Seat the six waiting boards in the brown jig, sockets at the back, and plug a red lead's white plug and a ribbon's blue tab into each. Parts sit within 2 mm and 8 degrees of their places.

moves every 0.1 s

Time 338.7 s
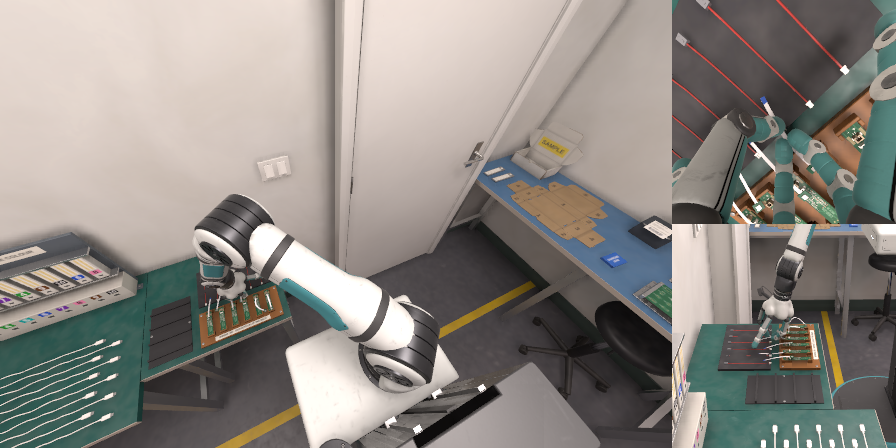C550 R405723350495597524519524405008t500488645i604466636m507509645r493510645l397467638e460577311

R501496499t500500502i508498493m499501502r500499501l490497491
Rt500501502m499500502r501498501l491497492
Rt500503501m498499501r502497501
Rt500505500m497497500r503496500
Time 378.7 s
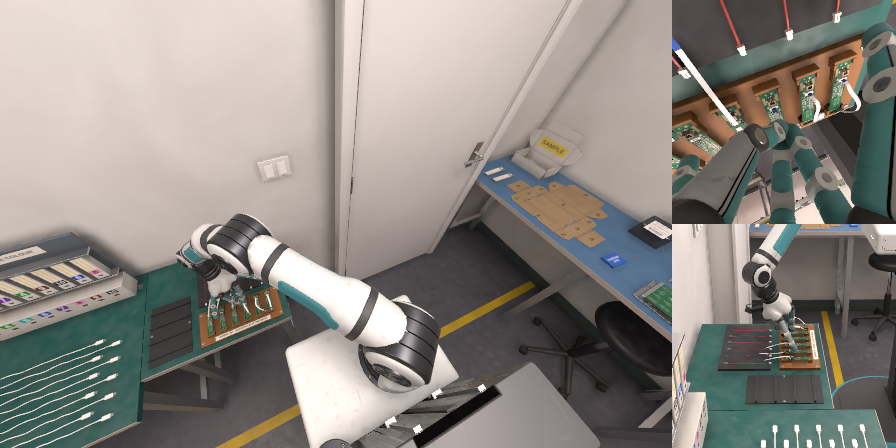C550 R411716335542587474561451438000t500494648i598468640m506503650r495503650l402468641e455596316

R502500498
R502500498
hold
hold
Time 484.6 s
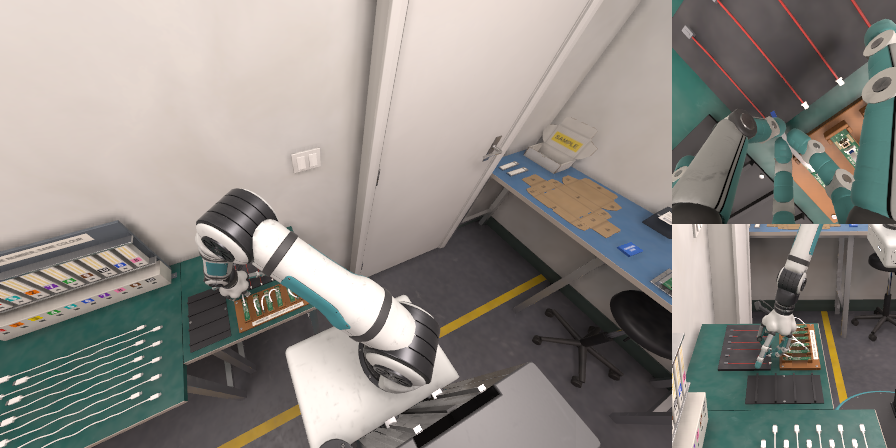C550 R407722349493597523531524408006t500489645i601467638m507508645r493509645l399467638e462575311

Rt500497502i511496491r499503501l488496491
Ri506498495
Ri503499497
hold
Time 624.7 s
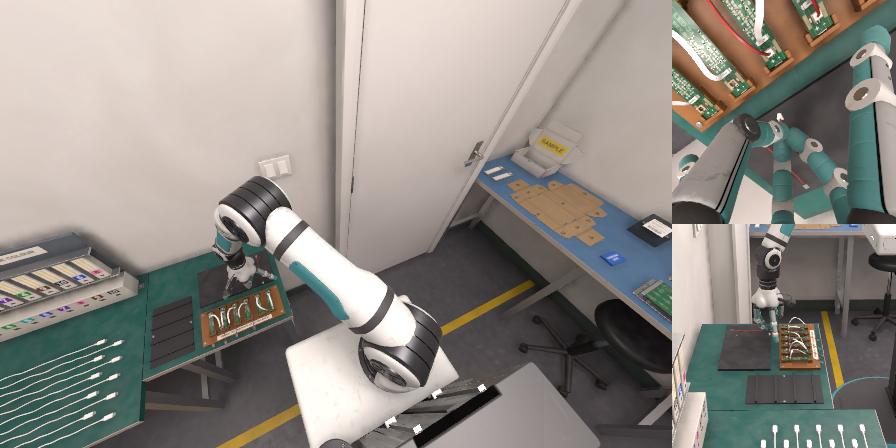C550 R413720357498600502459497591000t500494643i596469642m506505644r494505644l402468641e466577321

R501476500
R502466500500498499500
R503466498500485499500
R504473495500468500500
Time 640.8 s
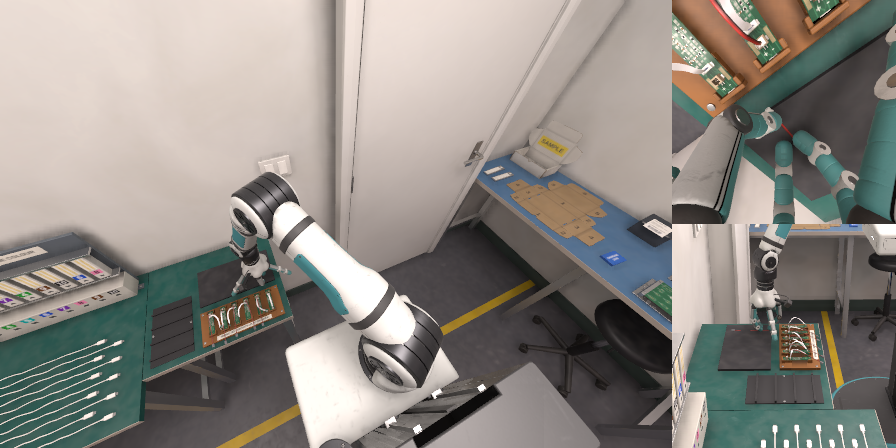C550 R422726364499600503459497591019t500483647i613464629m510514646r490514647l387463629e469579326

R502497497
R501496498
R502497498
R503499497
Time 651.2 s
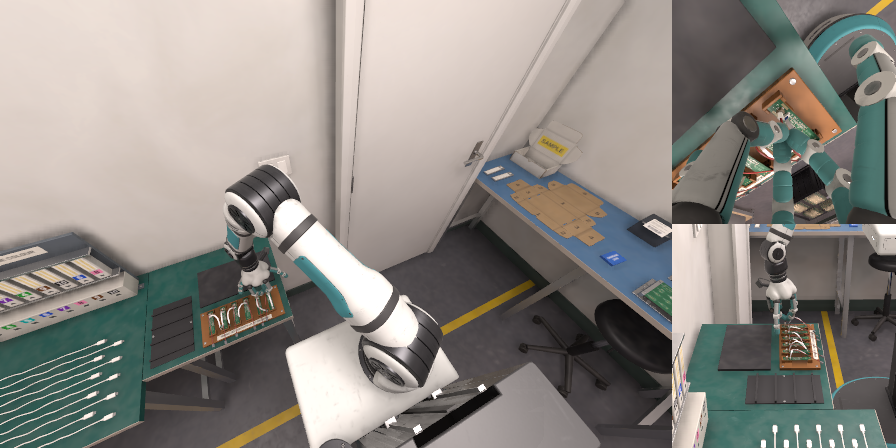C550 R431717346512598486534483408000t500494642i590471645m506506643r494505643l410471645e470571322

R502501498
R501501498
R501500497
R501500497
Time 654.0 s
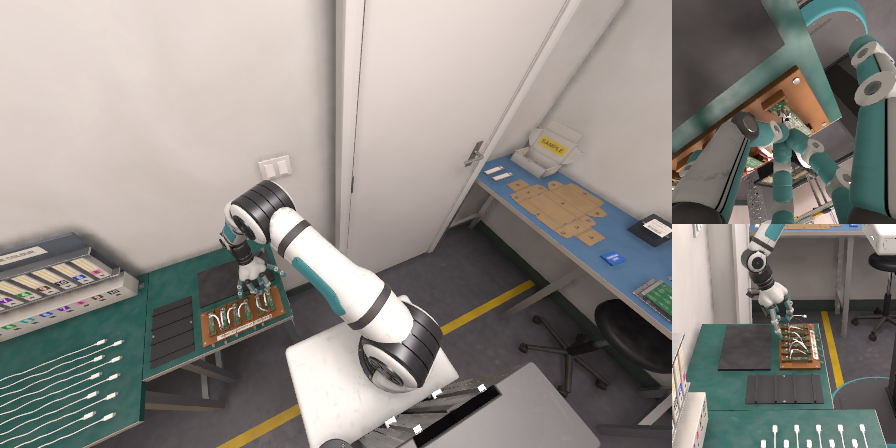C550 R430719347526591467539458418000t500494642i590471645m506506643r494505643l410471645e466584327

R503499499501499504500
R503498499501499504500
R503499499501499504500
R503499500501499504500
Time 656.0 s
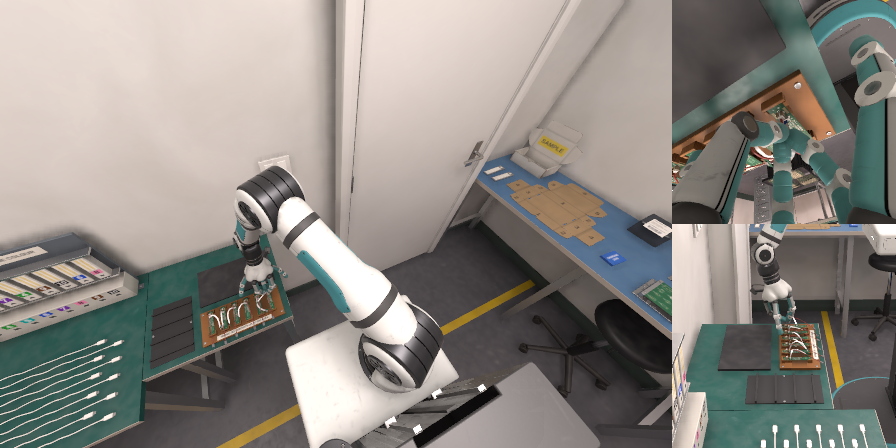C550 R432719347509595470545469416000t500494642i590471645m506506643r494505643l410471645e472576328

R499500502t500491503i515495491m503506502r497507502l485495491
R499500504t500487504i517494489m505509503r495510503l481494488
R500500503t500492504i515495490m503506503r497507503l485495489
R502499498506501502500t500494502i511497491m503506502r497507502l490496491
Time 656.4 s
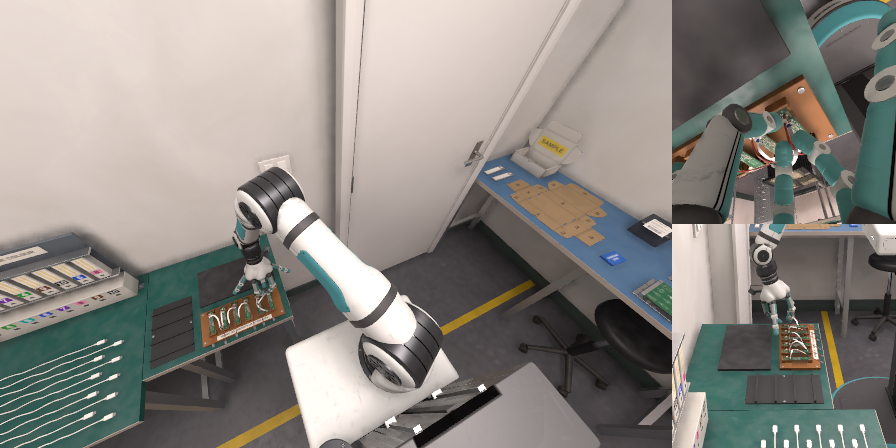C550 R431720348509595471545470416019t500482646i609464633m510514647r490514646l391465633e471577328

R504499493512502504500t500494501m504506501r496506501l496498496
R506499490514503505500t500491500i503499497m505508500r495507500
R506500491514503505500t500489500i504499496m506508500r494508500
R505500491514502505500m505506500l496499496
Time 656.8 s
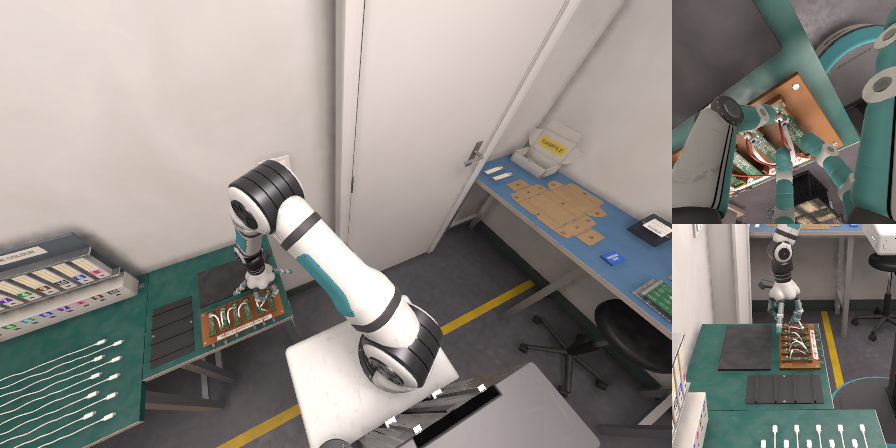C550 R433720346502599489543489411036t500473647i611464631m515521647r485521646l390464632e472569322

R505500491514502504500t500496500i503499497
R505500492513502504500
R505500492510502503500
R504501493506501502500l497499498
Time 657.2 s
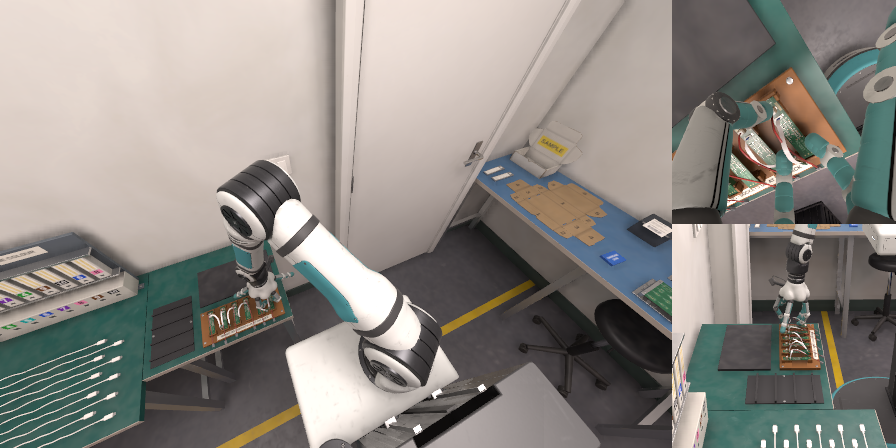C550 R434720343497600508541508409044t500470647i611464631m518524647r483524647l390464632e472565316

R503501495
R503502496
R503502496
R503502497
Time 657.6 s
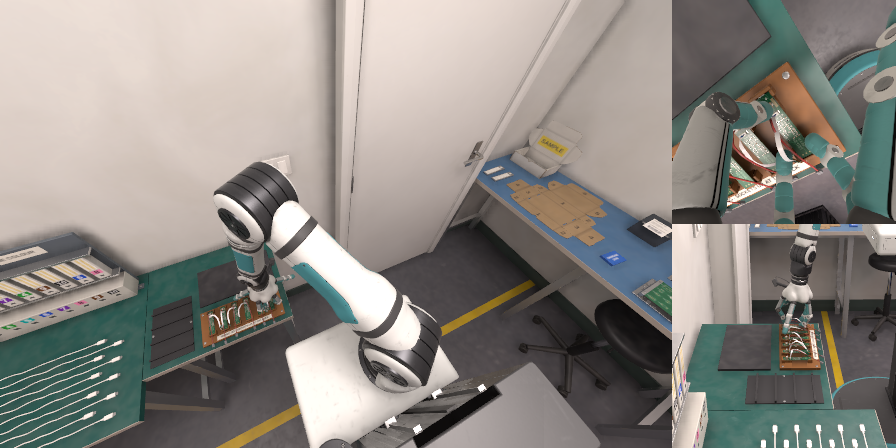C550 R435722341496599510541511409045t500470647i611464631m518524647r483524647l388463629e471565315

R502502499
R501502500
R501502500
R502503499
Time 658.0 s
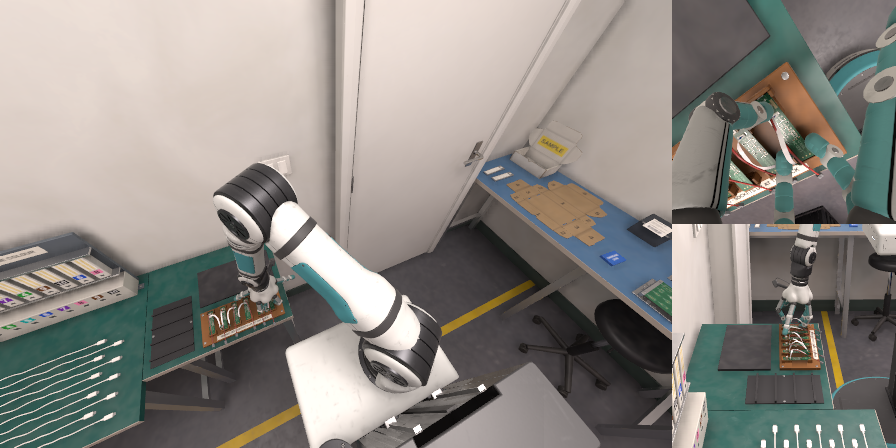C550 R435723341496599510541511409044t500470646i611464631m518524647r483524647l387463629e470566315

R502505499
R502506499
R502508499
R503509498
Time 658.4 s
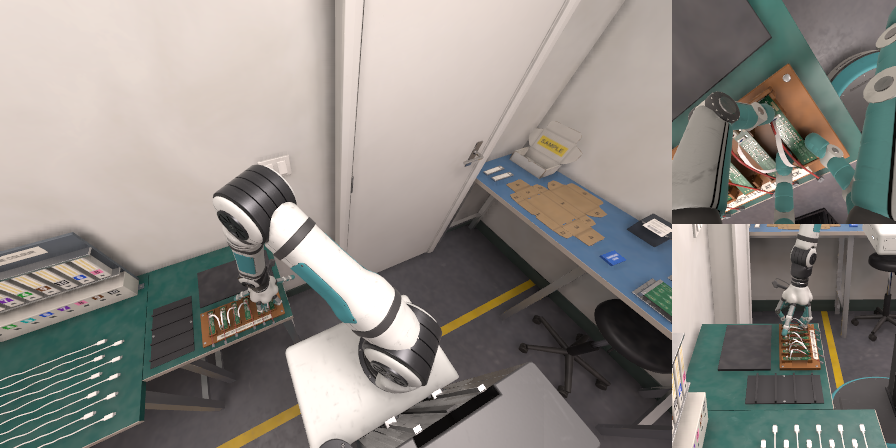C550 R434724342495599511540512409043t500472645i611464631m518524647r483524647l387463629e469566316

R503510498t500497502
R503511498t500496503
R504513497t500495504
Rt500494504
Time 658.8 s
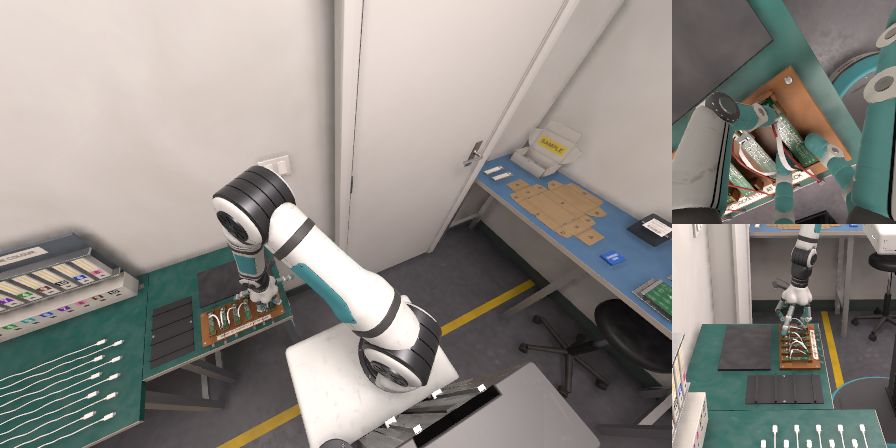C550 R434724342494599512540513409042t500474644i611464631m518524647r483524647l387463629e469567316

Rt500492505
hold
Rt500491506
Rt500490506
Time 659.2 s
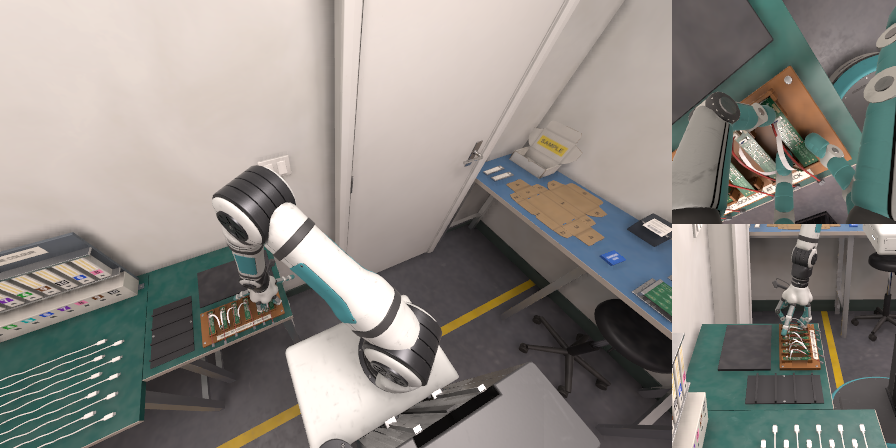C550 R434724342494599512540514409042t500473644i611464631m518524647r483524647l387463629e469567316

Rt500489506
Rt500489506
R504513497t500488506
R504509497t500488506
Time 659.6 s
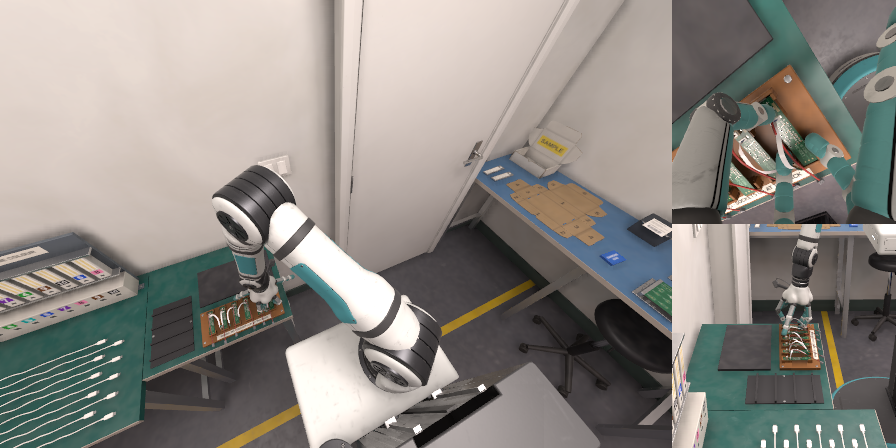C550 R434724342494599513540514409043t500472645i612464630m518524647r483524647l387463629e469567316

R504504497t500487506
R503500498
R502496500t500489504
R502490500t500495501
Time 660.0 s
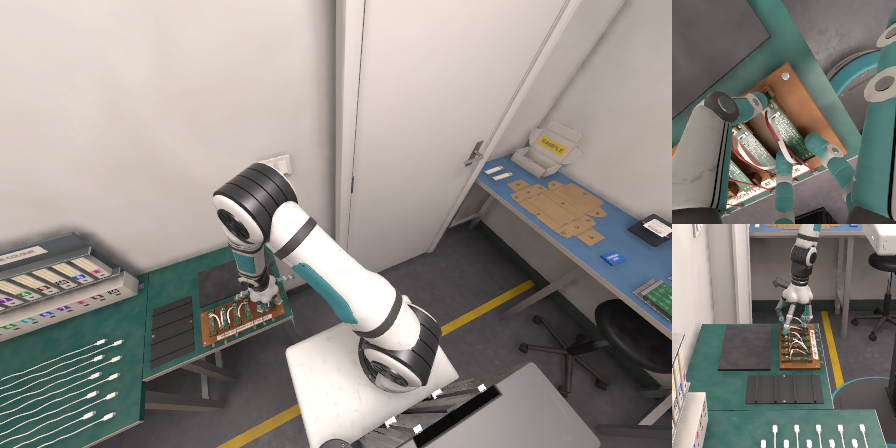C550 R435722341496599510541511409051t500460651i612464630m518524647r483524647l387463629e471565315

R500484499t500506497
R497478500498500499500t500509496
R495474503497500498500t500508497
R489470507495500498500t500504498
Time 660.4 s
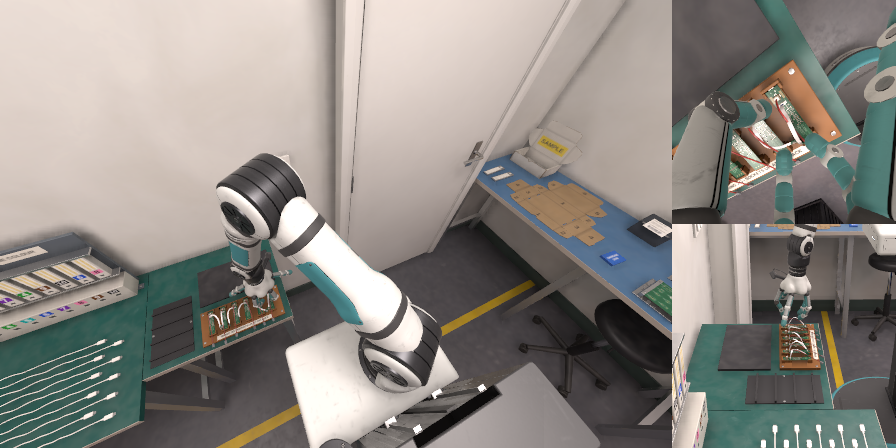C550 R433713342497600508541508409046t500468648i612464630m518524647r483524647l387463629e474560313

R482468508493500497500t500501499m501501500r499501500
R473469503494500498500t500496500m503504500r497504500
R464472497t500492500m504507500r495507500
R460475492t500490500m506509500r494508500
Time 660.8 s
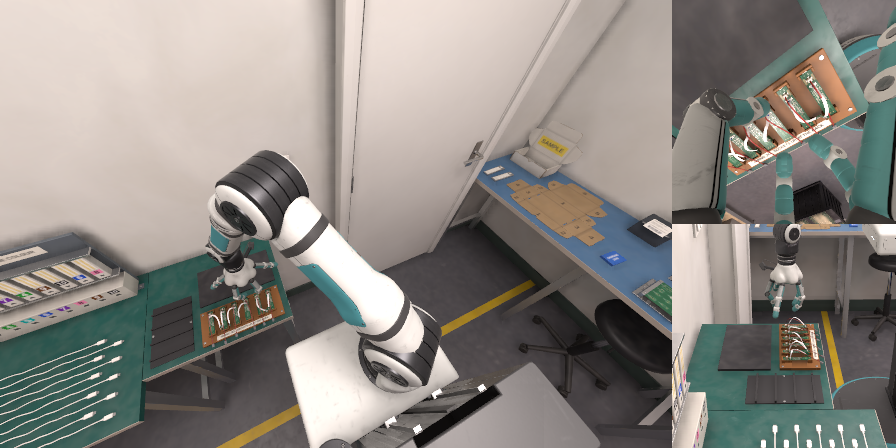C550 R419699342500600500541501409056t500463647i612464630m521529647r479529647l387463629e476557310

R462478492t500490500m506509500r493509500
R477486496t500489500m507509500r493509500
R494495499500500500500t500489500m507509500r493510500
Rt500489500m507510500r493510500
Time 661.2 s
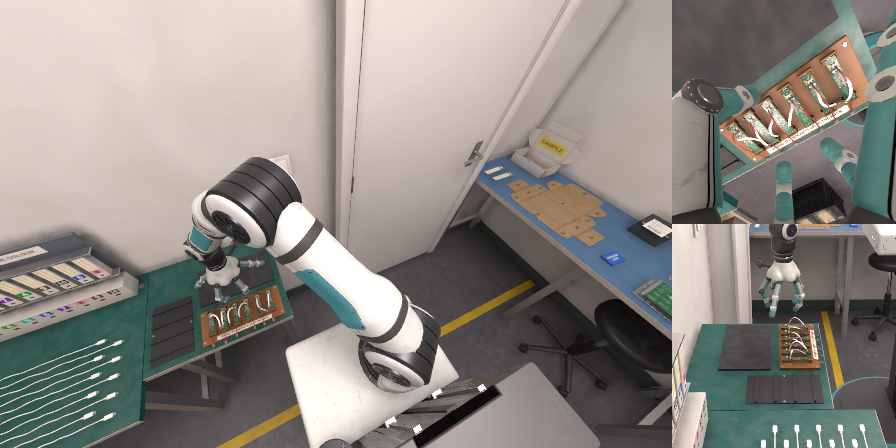C550 R411694341500600500541500409084t500449647i612464630m529540647r471540647l387463629e474558308

Rt500489500m507510500r493510500
Rt500489500m507510500r493509500
hold
hold
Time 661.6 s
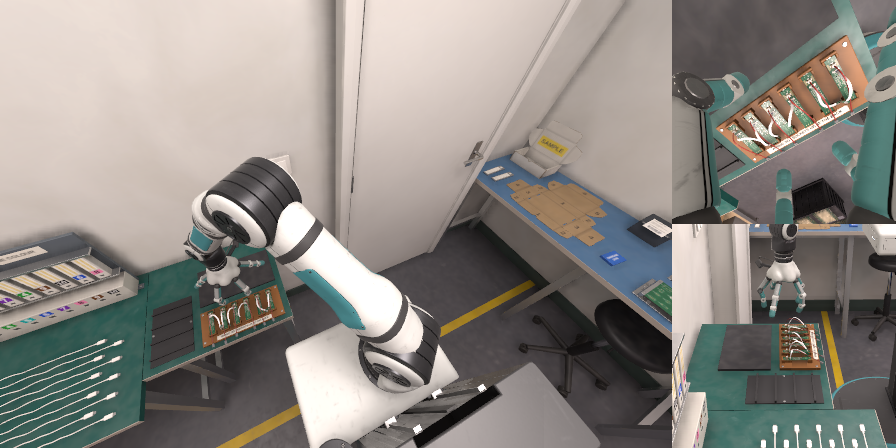C550 R411694341500600500541500409108t500438647i612464630m536550647r464550647l387463629e474558308

R502500496
R507507481499500500500
R511515465498500499500
R513518458498500499500
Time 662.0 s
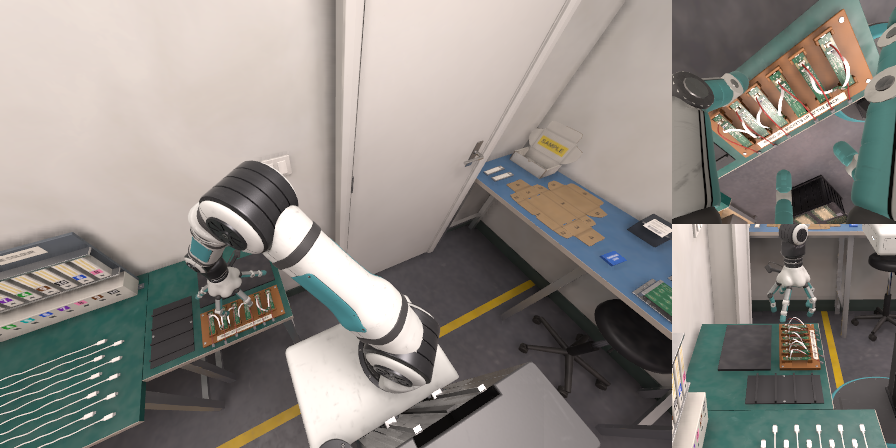C550 R413699330501600499541498409110t500437647i612464630m537551647r463550647l387463629e473557305

R514519458
R514518458498500500500
R514518459
R512520466498500499500
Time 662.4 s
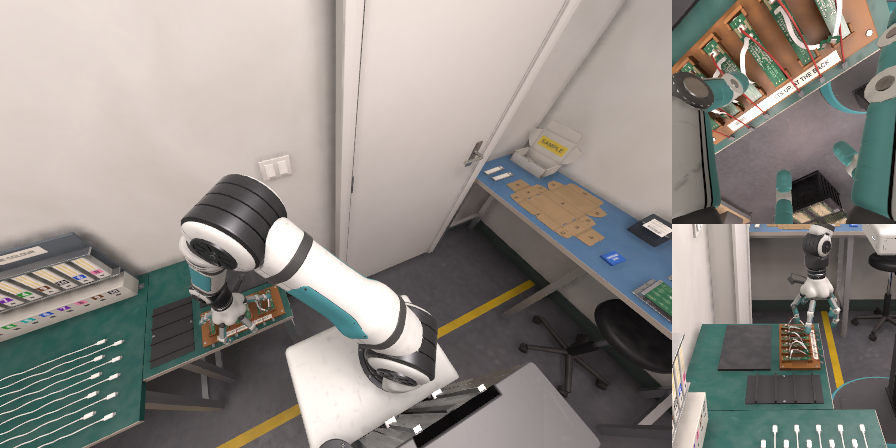C550 R419708313501600497541496409110t500437647i612464630m537551647r463550647l387463629e470558299

R509520475
R504519487
R502519497
R501518500
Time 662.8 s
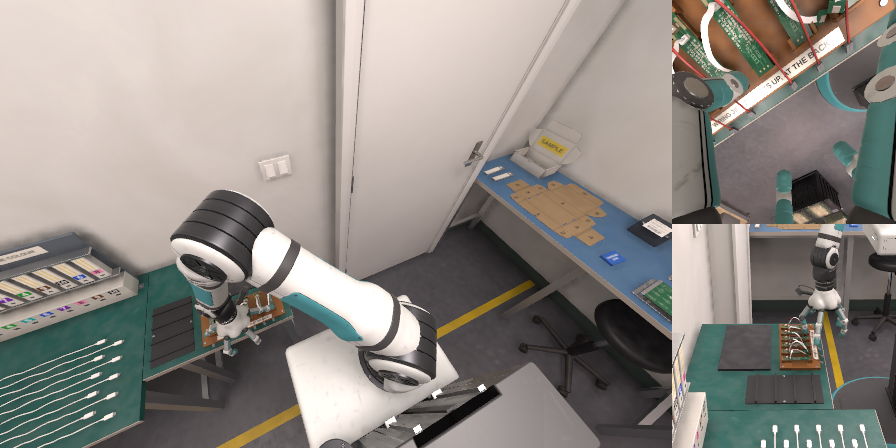C550 R420716308502600496541495409110t500437647i612464630m537551647r463550647l387463629e465563297

R500517501
R501510500
hold
hold
hold
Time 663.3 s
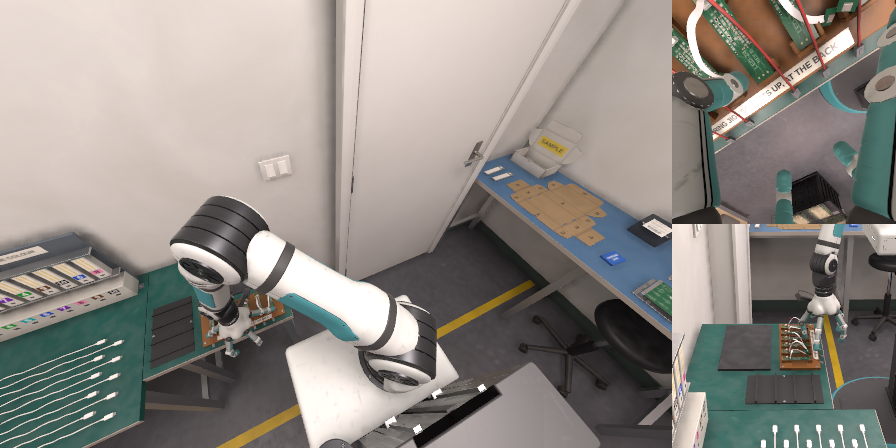C550 R420721308502600496541495409110t500437647i612464630m537551647r463550647l387463629e462566298

hold
R501501500
R500503501
R500504501
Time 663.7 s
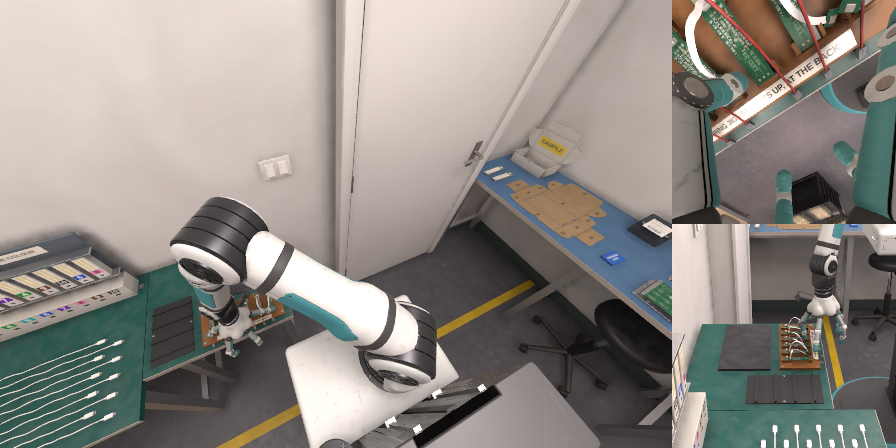C550 R420722308502600496541495409110t500437647i612464630m537551647r463550647l387463629e462567299

R501503500
R502501500
R502500500
R503500500
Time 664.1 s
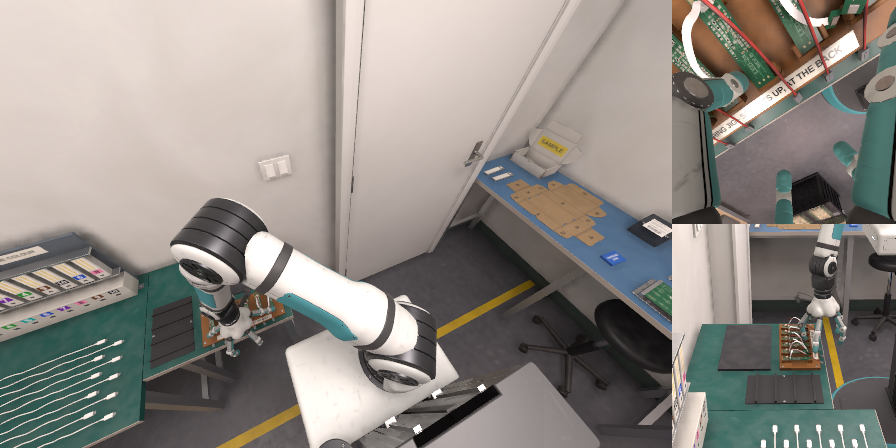C550 R420723308502600496541495409110t500437647i612464630m537551647r463550647l387463629e461568299

hold
R502499500
R502499501
R503499501
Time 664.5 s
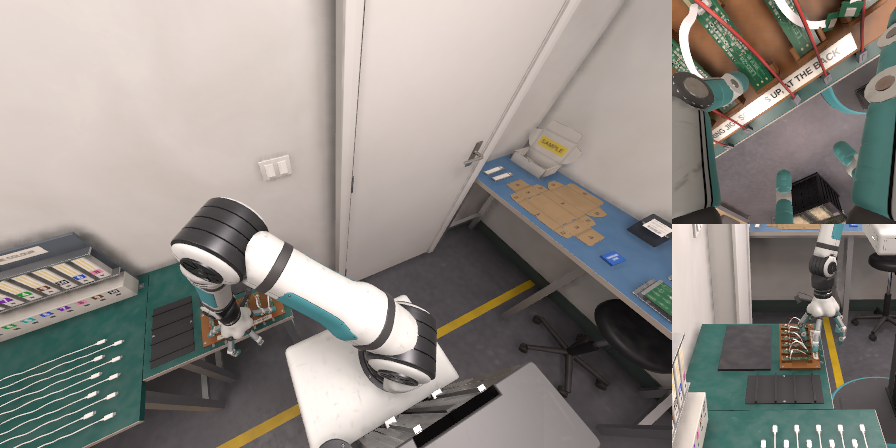C550 R421723309502600496541495409110t500437647i612464630m537551647r463550647l387463629e461568299

hold
R502499500
R502499500
hold
hold
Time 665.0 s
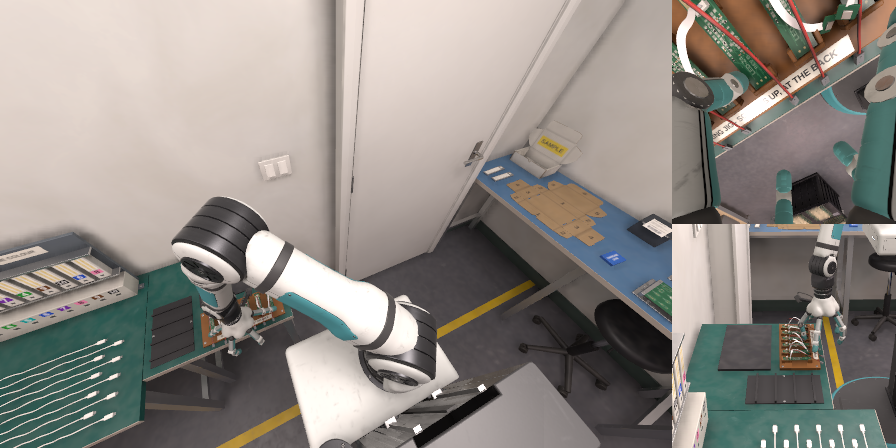C550 R421723309502600496541495409110t500437647i612464630m537551647r463550647l387463629e462568299

R501494499
R501488499
R501479498
R501472499
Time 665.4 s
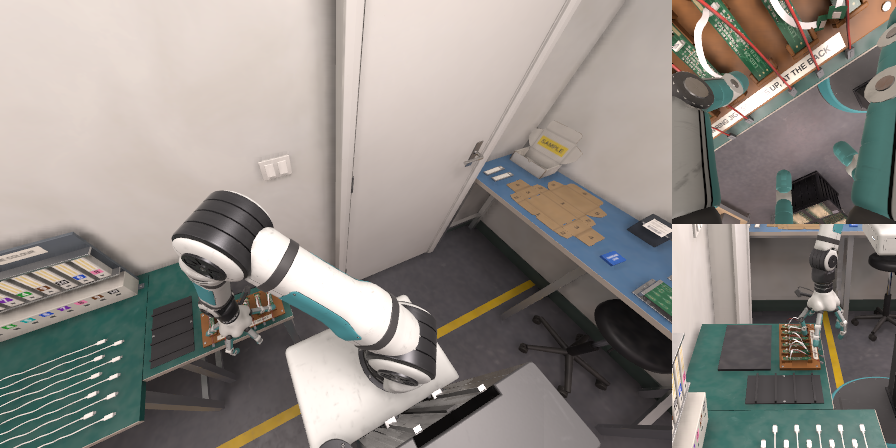C550 R421718309502600496541495409110t500437647i612464630m537551647r463550647l387463629e464564298

R499468505
R497468514
R493473528501500501500
R488479539
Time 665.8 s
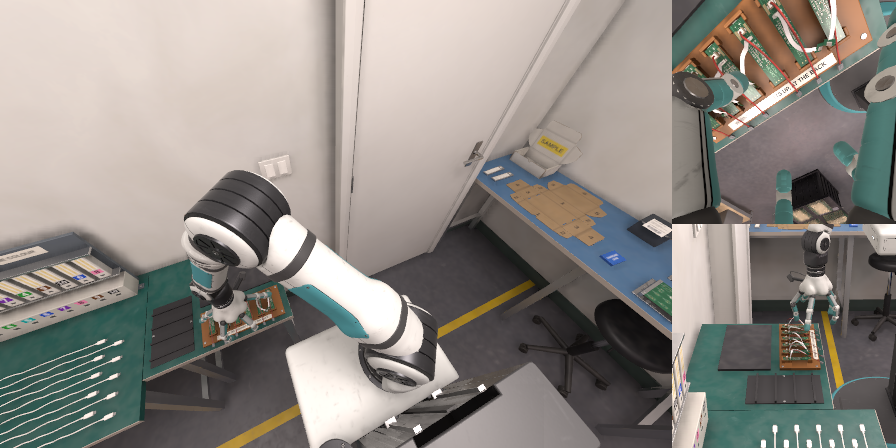C550 R418704318501600496541496409110t500437647i612464630m537551647r463550647l387463629e471557300

R486482543502501500500
R486482543502500500500
R487481543502500501500
R489482539502500501500
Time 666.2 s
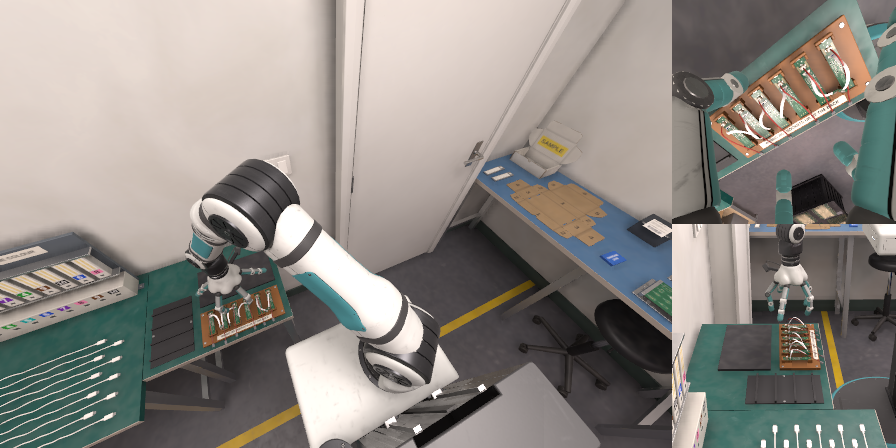C550 R412696337500600499540499409110t500437647i612464630m537551647r463550647l387463629e473557306

R494489524
hold
hold
hold
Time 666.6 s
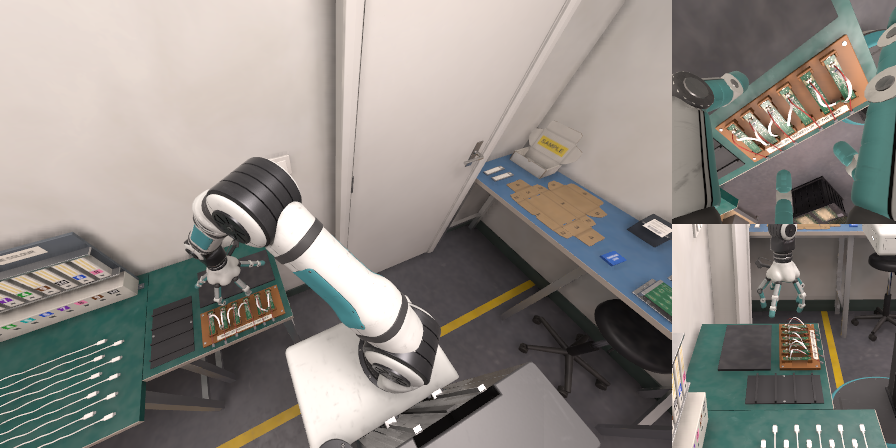C550 R411694341500600499541499409110t500437647i612464630m537551647r463550647l387463629e474558308

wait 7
R501498500
hold
hold
hold
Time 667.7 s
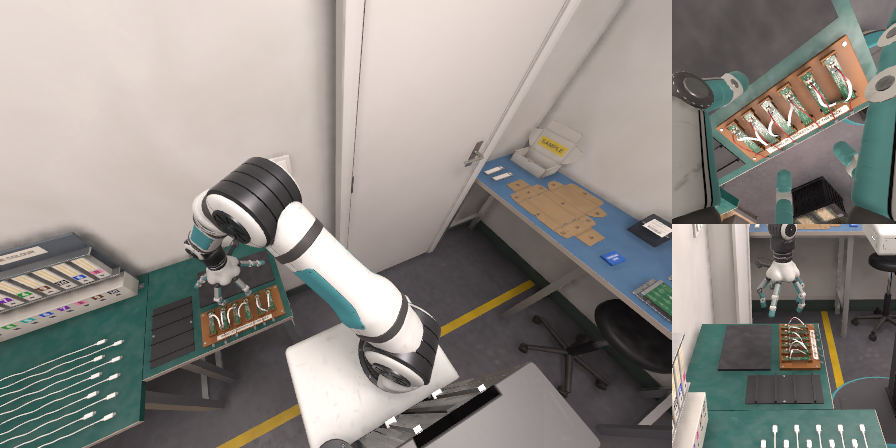C550 R411694341500600499541499409110t500437647i612464630m537551647r463550647l387463629e474558308

hold
hold
hold
hold
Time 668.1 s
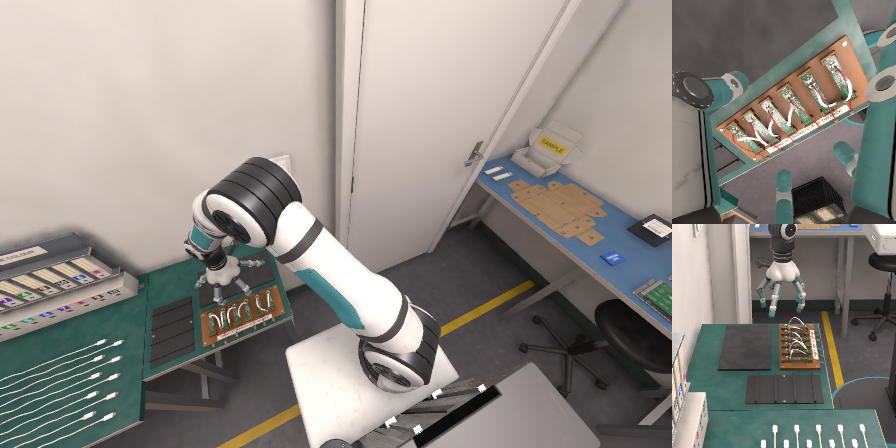C550 R411694341500600499541499409110t500437647i612464630m537551647r463550647l387463629e474558308

done
